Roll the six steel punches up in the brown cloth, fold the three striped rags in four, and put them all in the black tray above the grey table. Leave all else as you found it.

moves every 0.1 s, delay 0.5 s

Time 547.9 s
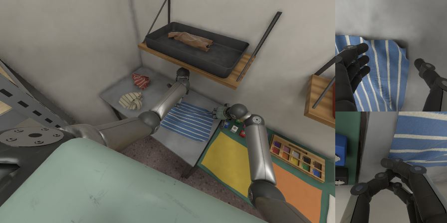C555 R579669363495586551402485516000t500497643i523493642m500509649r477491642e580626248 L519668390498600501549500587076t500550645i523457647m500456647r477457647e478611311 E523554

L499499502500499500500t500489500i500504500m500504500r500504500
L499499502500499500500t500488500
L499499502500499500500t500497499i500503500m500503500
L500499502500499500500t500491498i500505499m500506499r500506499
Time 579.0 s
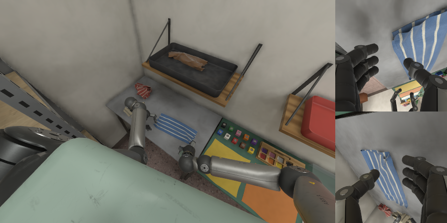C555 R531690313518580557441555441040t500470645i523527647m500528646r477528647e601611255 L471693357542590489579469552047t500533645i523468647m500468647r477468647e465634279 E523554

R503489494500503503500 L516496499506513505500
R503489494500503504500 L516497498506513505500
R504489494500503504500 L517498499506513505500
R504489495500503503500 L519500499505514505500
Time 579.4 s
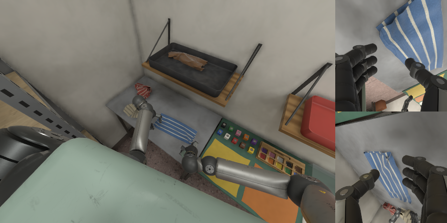C555 R533685310516581556435551444040t500470645i523527647m500528646r477528647e604612250 L478691357533594491590472532049t500534645i523467647m500467647r477467647e464635275 E523554

R504489495500503502500 L520502499504514505500
R504490495500502502500 L520503500503514505500
R504490495500502502500 L521504500503514505500
R504490496500503502500 L521505499503514504500
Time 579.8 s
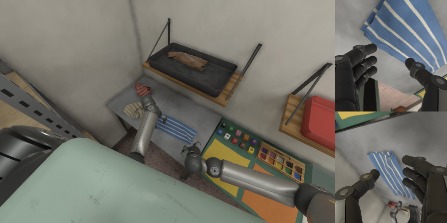C555 R534681308513582555430547447040t500470645i523527647m500528646r477528647e607613244 L486690357523597495597477511049t500534645i523467647m500467647r477467647e462636274 E523554

R504489495500503503500 L522505499503514505500
R505490495500502502500 L521505499503514505500
R505490496501502502500 L521505499503514505500
R504489496501503502500 L521505499503514505500
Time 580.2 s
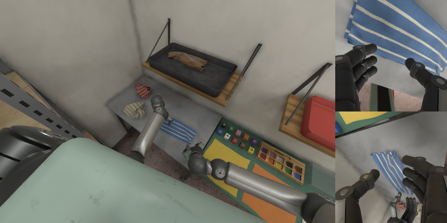C555 R536676306513583554426544449040t500470645i523527647m500528646r477528647e609615238 L495692357514599495598486488049t500534645i523467647m500467647r477467647e461635276 E523554

R504489496500503502500 L521505499503514505500
R504490496500502502500 L519504500503513504500
R503494497 L511502499502508502500
hold
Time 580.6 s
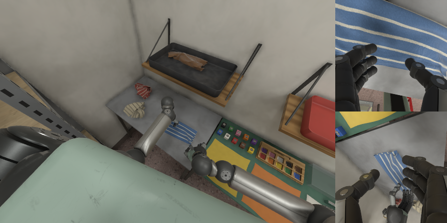C555 R538672305511583554423542452040t500470645i523527647m500528646r477528647e610616231 L504695357505600497594494466049t500534645i523467647m500467647r477467647e462634280 E523554

hold
hold
hold
hold
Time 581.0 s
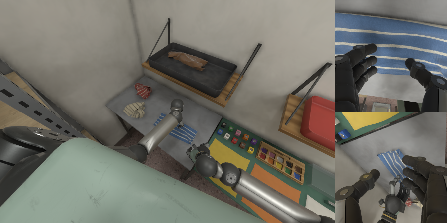C555 R540668304511584554420539455040t500470645i523527647m500528646r477528647e609618225 L512697357498600501587502450049t500534645i523467647m500467647r477467647e464633283 E523554

L501508499500501500500
L502516498
R499500499 L502514498
L500508499
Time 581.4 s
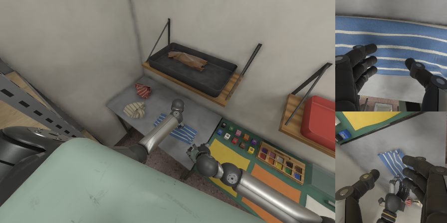C555 R540668304511584554420539454040t500470645i523527647m500528646r477528647e610618225 L512697357499600501587502450049t500534645i523467647m500467647r477467647e464633283 E523554

L499506499
L499505499
hold
hold
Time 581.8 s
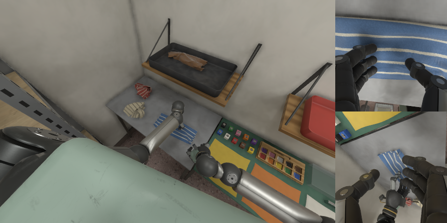C555 R540668304511584554420539454040t500470645i523527647m500528646r477528647e609618225 L513702357499600501586502449049t500534645i523467647m500467647r477467647e466633282 E523554

hold
Lt500498500i500502500m500502500r500502500
Lt500495500i500505500m500505500r500506500
L500499499500500501500t500492500i500509500m500509500r500509500
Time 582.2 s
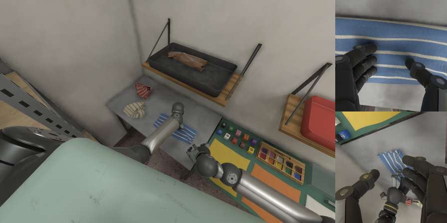C555 R540668304511584554420539454040t500470645i523527647m500528646r477528647e610618225 L513704357499600501586502449049t500534645i523467647m500467647r477467647e467632282 E523554

Lt500489500i500511500m500511500r500511500
L499499500501500501500t500488500i500512500m500512500r500512500
Lt500488500i500512500m500512500r500512500
Lt500489500i500505500m500507500r500506500
L499500499t500495500i500506500m500505500r500506500
L499500499501500501500t500495500i500504500m500504500
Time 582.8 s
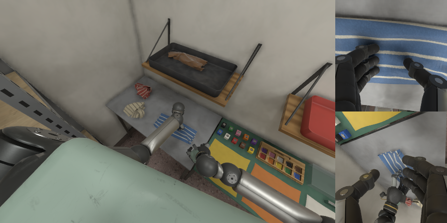C555 R540668304511584554420539454040t500470645i523527647m500528646r477528647e610618225 L513704357498600501586502449036t500528645i523475647m500475647r477475647e467632283 E523554

Lt500494498i500505499m500504499r500505499
Lt500486494i500508497m500508497r500508497
L499500500500500501500t500484492i500509496m500509496r500510496
Lt500490496i500506498m500506498r500506498
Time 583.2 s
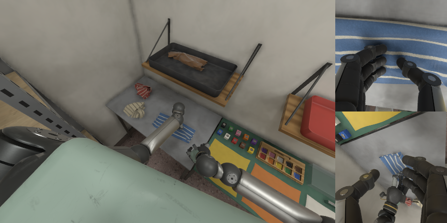C555 R540668304511584554420539454040t500470645i523527647m500528646r477528647e610618225 L513704357497600502586503449014t500517645i523484647m500485647r477485647e466632283 E523554

Lt500507504i500496502m500496502r500495502
hold
hold
hold
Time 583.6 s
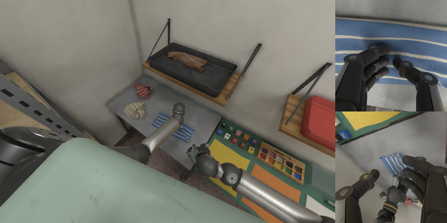C555 R540668304511584554420539454040t500470645i523527647m500528646r477528647e610618225 L513704357496600502586505449000t500507641i523492645m500492645r477493645e466632283 E523554

Lt500503501
hold
L499497499500500499500t500503501
L499493499
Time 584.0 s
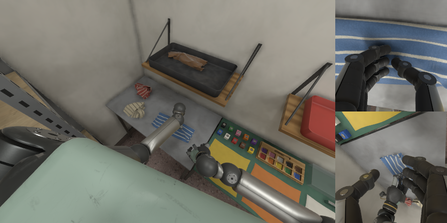C555 R540668304511584554420539454040t500470645i523527647m500528646r477528647e610618225 L513704357495600502586505449005t500511644i523489646m500489646r477489646e466632283 E523554

L499493499499500499500t500501500
hold
L500498500500500499500
hold
hold
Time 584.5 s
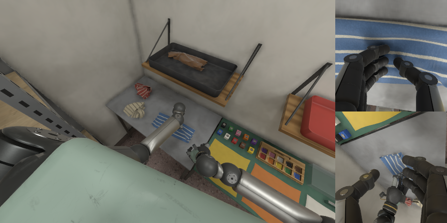C555 R540668304511584554420539454040t500470645i523527647m500528646r477528647e610618225 L513703357496600502586504449008t500514645i523489646m500488646r477488647e465632283 E523554

L498500499t500503500i500496500m500496500r500496500
L497500500t500507500i500492500m500493500r500493500
L497499501t500510500i500489500m500490500r500490500
L497499501500500499500t500512500i500488500m500488500r500488500
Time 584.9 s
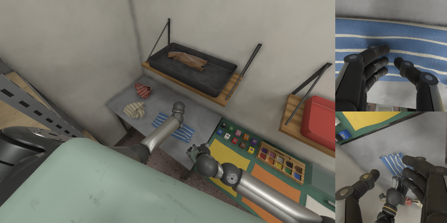C555 R540668304511584554420539454040t500470645i523527647m500528646r477528647e610618225 L513702357497600502586503449008t500514645i523489646m500488646r477488647e466633283 E523554

L497499501t500512500i500488500m500488500r500488500
L497499500499500499500t500512500i500488500m500488500r500488500
L497499500t500509500
L497499501
L497499501
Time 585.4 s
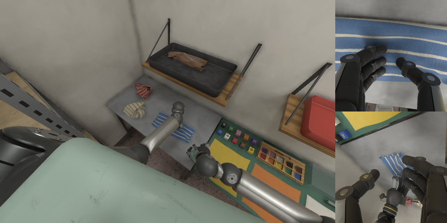C555 R540668304511584554420539454040t500470645i523527647m500528646r477528647e610618225 L512702357497600502586503449022t500521645i523481646m500481646r477481647e465633283 E523554

L496499501500500499500
L496499500
L497499500
L497499501
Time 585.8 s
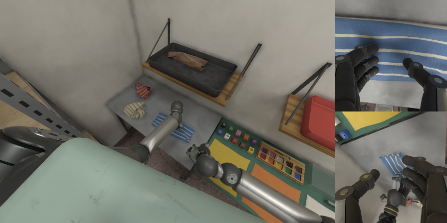C555 R540668304511584554420539454040t500470645i523527647m500528646r477528647e610618225 L511702358499600501586501449047t500533645i523468647m500468647r477468647e465633282 E523554

L497499501499500499500
hold
hold
L499501499
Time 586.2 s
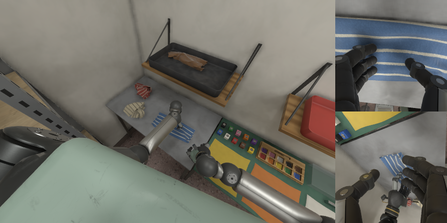C555 R540668304511584554420539454040t500470645i523527647m500528646r477528647e610618225 L510702358500600500586501449049t500534645i523467647m500467646r477467647e465633282 E523554

L499504499
L500506499
L500505500
L500502500
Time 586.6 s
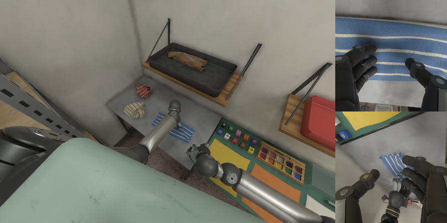C555 R540668304511584554420539454040t500470645i523527647m500528646r477528647e610618225 L509702359500600500586499449049t500534645i523467647m500467646r477467647e465633282 E523554

L499501499
hold
hold
Lt500498500i500501500m500501500r500502500
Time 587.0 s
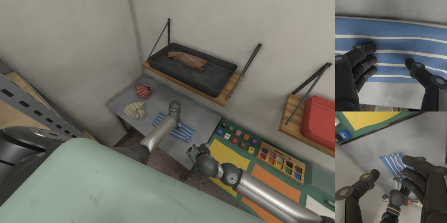C555 R540668304511584554420539454040t500470645i523527647m500528646r477528647e610618225 L509704359500600499586499449050t500534645i523467646m500467646r477467647e466633282 E523554

Lt500495500i500505500m500505500r500505500
Lt500491500i500508500m500508500r500509500
Lt500489500i500511500m500511500r500511500
Lt500495499i500502500m500502500r500502500
Lt500487497i500506499m500506499r500506499
Lt500480493i500510497m500510497r500510497
Lt500480493m500511497r500511497
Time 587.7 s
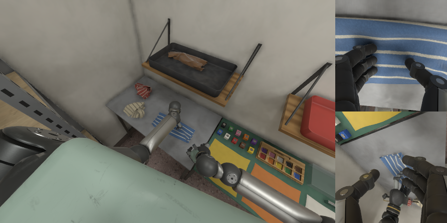C555 R540668304511584554420539455040t500470645i523527647m500528646r477528647e610618226 L509704359500600500586500449046t500532645i523469646m500469646r477469647e466633282 E523554

Lt500485494i500509498m500509498r500509498
L500500499t500494499i500505500
Lt500501502i500502501m500502501r500502501
Lt500505503i500500501m500500501r500500501
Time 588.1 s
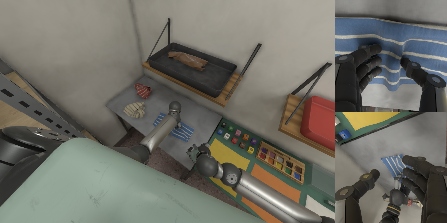C555 R540668304511584554420539454040t500470645i523527647m500528646r477528647e610618225 L509704359500600500586500449028t500522644i523476646m500477646r477477646e466633282 E523554

Lt500505503i500499501m500500501r500499501
Lt500505503i500499501m500499501r500499501
Lt500505502i500498501r500498501
Lt500504502m500498501
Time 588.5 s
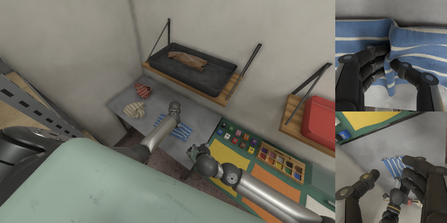C555 R540668304511584554420539454040t500470645i523527647m500528646r477528647e610618225 L509705359500600500586500449004t500507639i523486644m500486644r477487644e466633282 E523554

Li500498501m500498501
Lt500503501r500498501
hold
Lt500501501r500499501
